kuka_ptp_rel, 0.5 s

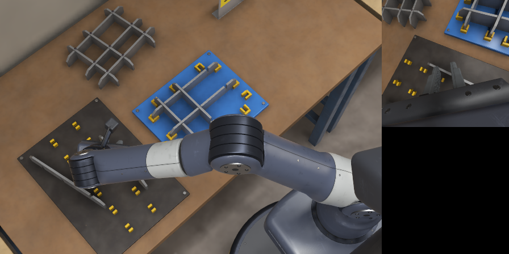R joints -55 58 55 -38 75 -72, 503 395 940, 45 -39 -80, -66 -75 1, 24. Torso joints 504. Base. Camera -59 516 2209, 35 -22 -91, -54 -84 -1

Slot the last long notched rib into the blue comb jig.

PTP_REL {A1 -5.15, A2 -2.51, A3 10.88, A4 -22.22, A5 -26.60, A6 -9.09}
